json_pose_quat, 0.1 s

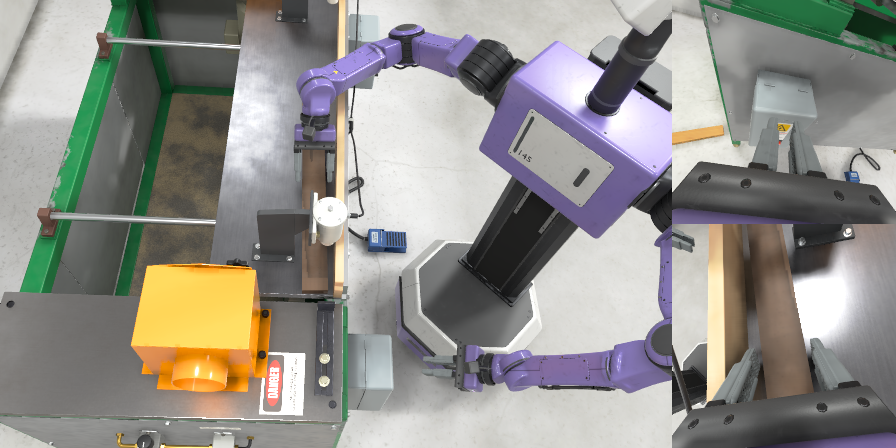R 425 -412 926, 38 41 -83, 74 -68 0, 66. L 512 84 761, 45 -70 -55, -79 -60 12, 18. Camera 991 143 2039, -39 -32 -86, -71 70 6
{"right": {"position": [0.425, -0.412, 0.926], "rotation": [0.115, -0.876, -0.384, -0.267], "gripper": 0.066}, "left": {"position": [0.512, 0.084, 0.761], "rotation": [0.257, 0.800, -0.366, 0.398], "gripper": 0.018}}

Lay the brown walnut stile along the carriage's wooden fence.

{"right": {"position": [0.438, -0.432, 0.952], "rotation": [0.115, -0.877, -0.383, -0.267]}, "left": {"position": [0.506, 0.084, 0.698], "rotation": [0.210, 0.830, -0.336, 0.391], "gripper": 0.015}}
